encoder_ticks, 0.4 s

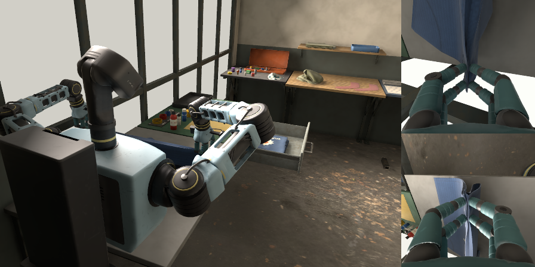R joints 115 21 -111 91 -84 69 63, 550 -46 940, 33 3 -94, -94 -8 -33, 2, tips 18 -10 129, 19 8 128, -19 9 128, -19 -10 129. L joints 118 85 -110 84 90 -78 4, 497 550 939, 33 3 -94, -94 -9 -33, 2, tips 18 9 128, 19 -9 129, -19 -10 130, -19 8 129. Torso joints 605. Base. Camera -461 -528 1512, 82 41 -40, 46 -89 3
3357,2287,783,3079,1093,2838,2764,2,18,-10,129,19,8,128,-19,9,128,-19,-10,129,3386,3010,795,2998,3075,1158,2092,2,18,9,128,19,-9,129,-19,-10,130,-19,8,129,605,0,0,2048

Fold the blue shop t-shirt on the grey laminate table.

3366,2322,757,3203,1031,2806,2865,0,19,14,115,19,-25,103,-19,-25,103,-19,26,103,3374,3113,798,3112,3036,1183,2110,0,18,-15,114,19,26,103,-19,27,102,-19,-26,103,605,0,0,2048
